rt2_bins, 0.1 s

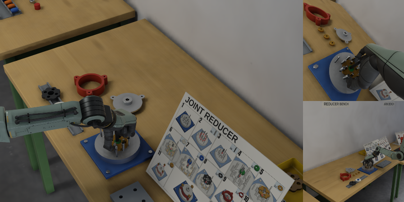R 559 191 870, -1 0 -100, 65 76 -1, 42, tips 19 14 143, 20 97 143, 8 54 76, -14 52 67. Base. Camera 616 -888 1975, 4 75 -66, 100 -5 0

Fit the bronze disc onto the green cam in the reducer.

0 128 128 133 128 128 128 164 128 129 128 128 128 128 128 128 128 128 128 128 128 128 128
